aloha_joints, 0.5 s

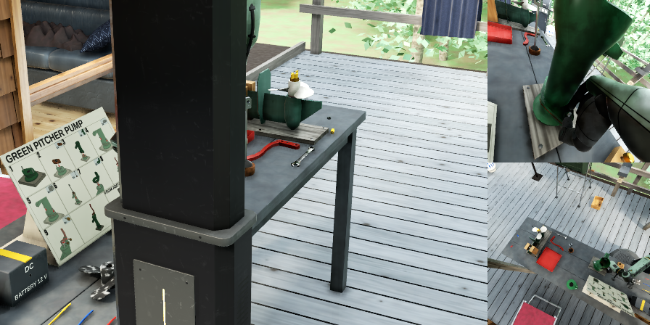R joints -65 7 75 -40 -85 118, 399 346 857, 17 17 -97, 72 -69 0, 10, tips 22 36 128, 24 77 131, 8 52 89, -13 48 80. Torso joints 843. Base. Camera -1212 -683 1761, 82 42 -38, 46 -89 1
[-1.129, 0.119, 1.316, -0.690, -1.476, 2.058, 0.09, 0.022, 0.036, 0.128, 0.024, 0.077, 0.131, 0.008, 0.052, 0.089, -0.013, 0.048, 0.080, 0.843, 0.000, 0.000, 0.000]

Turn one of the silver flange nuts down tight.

[-1.129, 0.117, 1.318, -0.690, -1.474, 2.057, 0.02, 0.022, 0.041, 0.128, 0.024, 0.070, 0.131, 0.008, 0.052, 0.089, -0.013, 0.048, 0.080, 0.843, 0.000, 0.000, 0.000]
